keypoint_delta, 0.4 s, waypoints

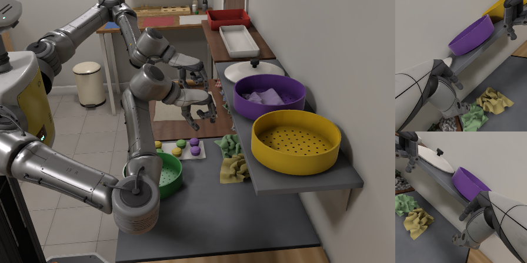R 3 596 990, 25 97 8, 92 -26 31, 21, tips 14 25 134, 16 77 136, 6 47 80, -11 44 72. L -15 597 1208, 26 96 -4, -95 27 15, 21, tips 14 -25 134, 16 -77 136, 7 -47 80, -11 -43 71. Base. Camera 919, -1 54 84, 100 3 0

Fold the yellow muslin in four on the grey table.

R515659531491500498483506497t500500500i500500500m500500500r500500500 L517659508491501501483507501t500500500i500500500m500500500r500500500 B500500500
